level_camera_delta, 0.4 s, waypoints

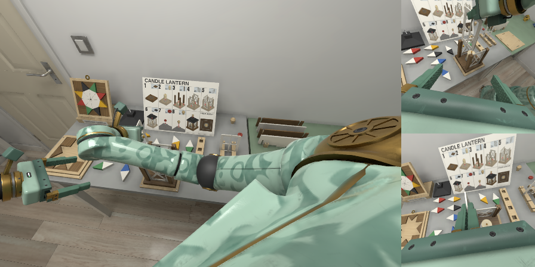R -230 439 402, 6 62 79, 100 -1 -8, 2. L -375 460 242, 60 58 56, 68 1 -73, 110. Base. Head -38 49. Camera 1545, 0 76 66, 100 0 0

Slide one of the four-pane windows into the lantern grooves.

R491507499500504500498 L500500500500500500500 B500500500 E501500
